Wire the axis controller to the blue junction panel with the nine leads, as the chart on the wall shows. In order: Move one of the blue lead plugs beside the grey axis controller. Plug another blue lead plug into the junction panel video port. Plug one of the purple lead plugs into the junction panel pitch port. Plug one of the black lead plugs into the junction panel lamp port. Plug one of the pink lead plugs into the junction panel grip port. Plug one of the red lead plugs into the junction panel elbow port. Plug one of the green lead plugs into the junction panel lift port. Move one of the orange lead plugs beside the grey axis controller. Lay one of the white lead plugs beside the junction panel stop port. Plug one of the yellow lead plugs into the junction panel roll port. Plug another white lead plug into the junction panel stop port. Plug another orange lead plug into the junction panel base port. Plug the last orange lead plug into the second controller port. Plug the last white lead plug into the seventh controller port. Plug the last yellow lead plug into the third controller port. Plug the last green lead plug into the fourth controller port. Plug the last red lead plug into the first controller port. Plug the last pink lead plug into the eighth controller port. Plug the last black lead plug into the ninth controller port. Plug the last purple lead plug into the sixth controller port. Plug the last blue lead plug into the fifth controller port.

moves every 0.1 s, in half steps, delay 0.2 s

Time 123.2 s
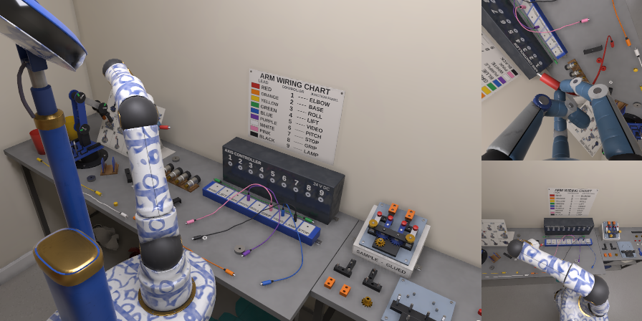C532 R428651554537588530408531524014t500528602i508501643m492501644e440599462

hold
R500500500
hold
hold
hold
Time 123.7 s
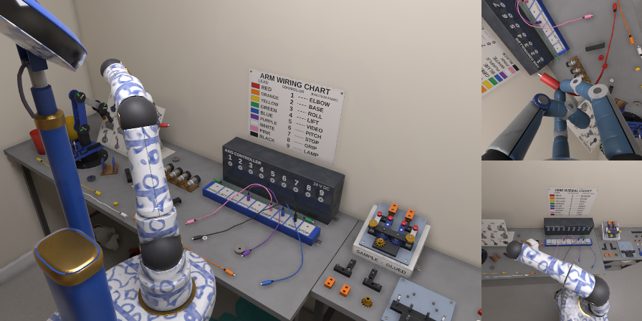C532 R428651554537587531408531524014t500528602i508501643m492501644e440599461

hold
hold
hold
hold
hold
